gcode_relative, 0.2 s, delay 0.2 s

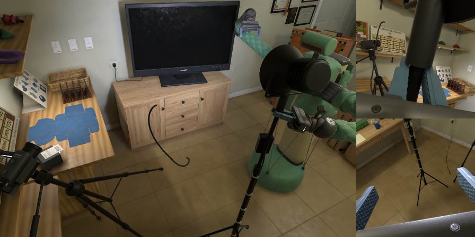R 506 -207 768, 46 77 -44, 86 -51 0, 110. L 915 536 726, 83 -49 27, -51 -86 0, 18. Base. Camera 1554 1064 1247, -30 -73 -61, -93 37 1

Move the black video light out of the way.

T1 G91 G1 X0.2 Y-0.3 Z-0.1
T2 G91 G1 X0.3 Y-0.4 Z0.0 A0.0 B0.0 C0.0 S0.0
M100 (base) -1.1 0.2 0.8
